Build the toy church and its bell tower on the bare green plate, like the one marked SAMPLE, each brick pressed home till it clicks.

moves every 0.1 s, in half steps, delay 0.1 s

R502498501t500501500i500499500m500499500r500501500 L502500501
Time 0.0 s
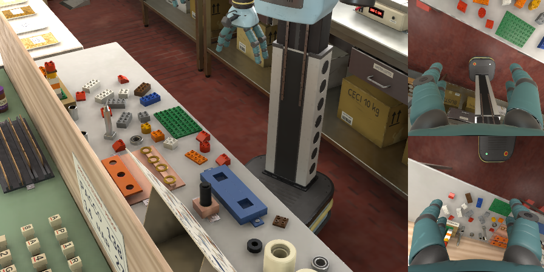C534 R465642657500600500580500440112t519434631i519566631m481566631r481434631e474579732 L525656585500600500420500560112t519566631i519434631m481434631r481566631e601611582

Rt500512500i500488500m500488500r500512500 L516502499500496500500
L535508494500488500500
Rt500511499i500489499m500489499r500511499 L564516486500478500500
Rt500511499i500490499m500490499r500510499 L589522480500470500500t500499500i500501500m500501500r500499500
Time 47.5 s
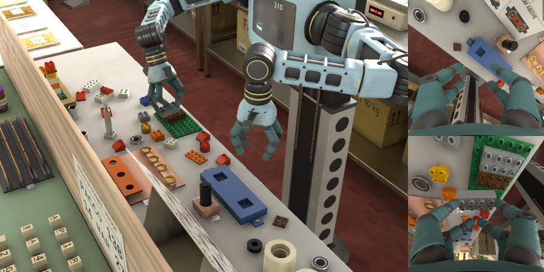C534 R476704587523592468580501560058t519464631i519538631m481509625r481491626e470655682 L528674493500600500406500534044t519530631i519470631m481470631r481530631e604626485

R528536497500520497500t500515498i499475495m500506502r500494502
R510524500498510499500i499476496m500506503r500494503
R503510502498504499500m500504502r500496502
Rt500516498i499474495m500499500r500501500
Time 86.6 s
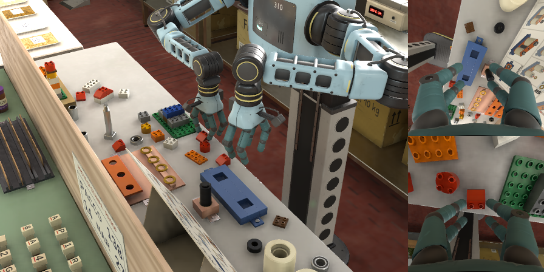C534 R501717575500600500436500576029t518478632i519523632m481523631r481477631e467660644 L523674492500600500436500423044t519530631i519470631m481470631r481530631e599626484

Rt500506498i500490497m500493498r500507498 L500498503500488500500
Rt500517492i500474488m500480490r500520490 L499500502500490500500
Rt500527486i500461477m500469480r500531480 L499500502500490500500
R500498503t500529485i500458474m500471480r500529480 L499498502500490500500e497492500
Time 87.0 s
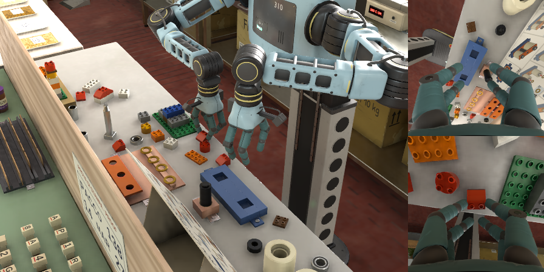C534 R501717575500600500436500577026t518480631i519522632m481507627r481493626e467660644 L522674491500600500442500418044t519530631i519470631m481470631r481530631e598626484

R502492501t500530485i500456472m500476483r500524483 L502498501499490502500
R500474503m500476484r500524484 L502498501499490502500
R499456504 L500498503500488500500
R488436516500504500500 L499498502500488500500
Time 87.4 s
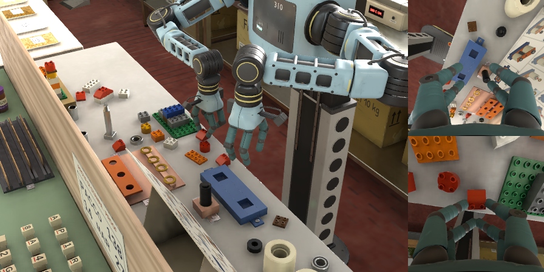C534 R501714575500600500436500577025t518481630i519522632m481505625r481495625e467659644 L522674491499600500448500415044t519530631i519470631m481470631r481530631e599625484

R474426533500510500500 L499498502498488499500
R457436555501512498500 L500498503498490499500
R441456573501514498500 L500498503500490500500
R433478582500514500500 L500498503500490500500
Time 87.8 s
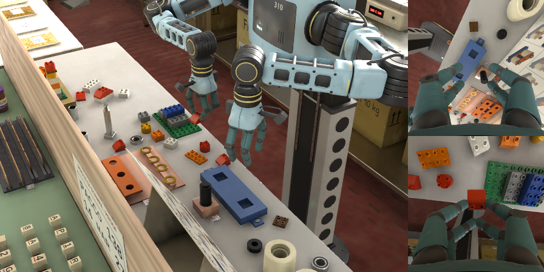C534 R495703582500600500440500580025t518481630i519522632m481505626r481495625e464654649 L522674491500600500454500411044t519530631i519470631m481470631r481530631e598625484

R430492583500514500500 L500498500500490500500
R437500578500512500500 L500498500500488500500
R444502568502510501500 L500500500500488500500
R459504552502508501500
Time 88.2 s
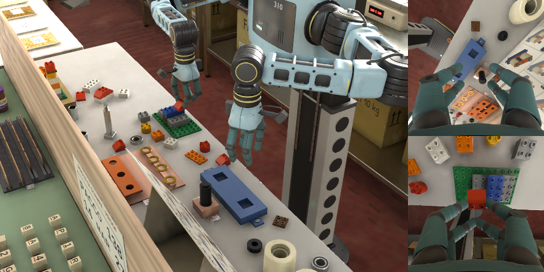C534 R483701596500600499447501585025t518481630i519522632m481505626r481495625e464650668 L522674491500600500460500408044t519530631i519470631m481470631r481530631e598625484

R472504536 L502500501500494500500
R484504521
R494502508500502500500 L502498501
hold
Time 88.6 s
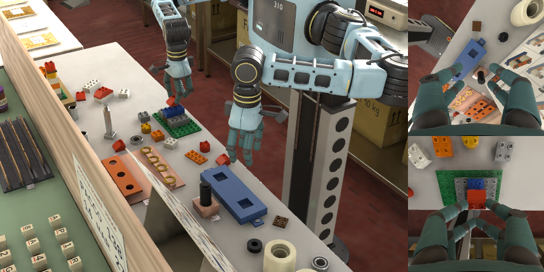C534 R477702602500600500449501586025t518481630i519522632m481505626r481495625e466647678 L522674491500600500464500407044t519530631i519470631m481470631r481530631e598625484

hold
hold
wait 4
R494504495503500500500
R487510490
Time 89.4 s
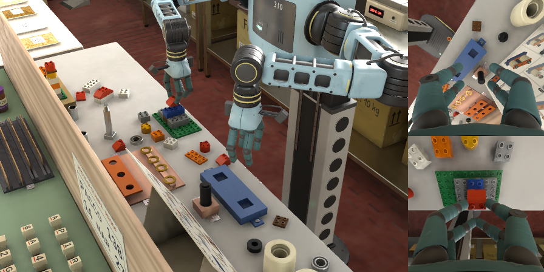C534 R477702601500600500450500587025t518481630i519522632m481505626r481495625e466648677 L522674491500600500464500407044t519530631i519470631m481470631r481530631e598625484

R486514489
R489512491502502501500t501529486
R495508496
R498506499
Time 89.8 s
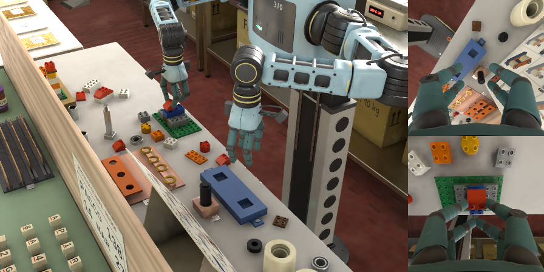C534 R475704599500600502450499587025t519481630i519522632m481505626r481495625e465649674 L522674490500600500464500407044t519530631i519470631m481470631r481530631e598625484

R502506501
R502506501
R500508503
R500512503
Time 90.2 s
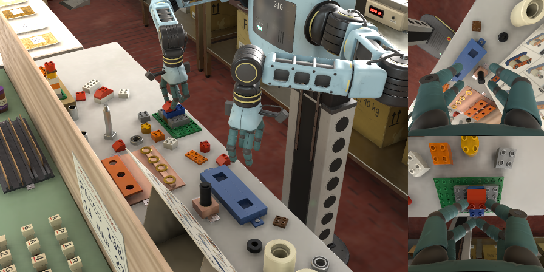C534 R475705599500600501450499587025t519481630i519522631m481505626r481495625e465649674 L522674491500600500464500407044t519530631i519470631m481470631r481530631e598625484

R500518503
R499522502
R497520500
R499518502
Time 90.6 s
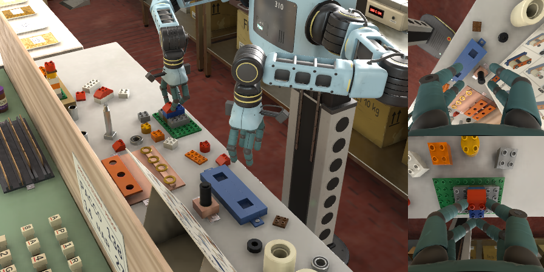C534 R475706599499600501450499587024t519481630i519522631m481505626r481495625e465649674 L522674491500600500464500407044t519530631i519470631m481470631r481530631e598625484

R499518502500500497500
hold
hold
R499510504t500523490i500465482m500481488r500519488
R500504503t500508498i500487497m500493497r500507497
